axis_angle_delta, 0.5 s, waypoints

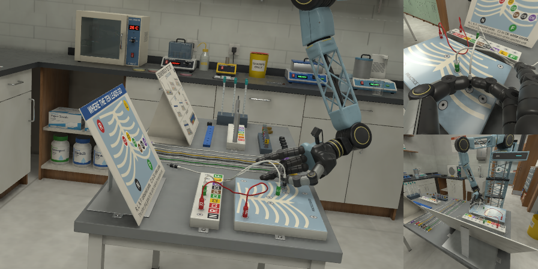R 448 -178 856, 84 35 -40, 39 -92 1, 2, tips 0 -15 159, 30 95 176, 0 10 161, -30 95 176. Camera 909 1137 1298, -15 -96 -24, -99 13 9

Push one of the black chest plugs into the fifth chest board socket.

position: -0.8 -0.4 -0.2; rotation: -0.43 0.89 -0.13 0.4; gripper: 0.0; thumb: 0.0 1.7 -1.2; middle: 0.0 -2.7 -2.0
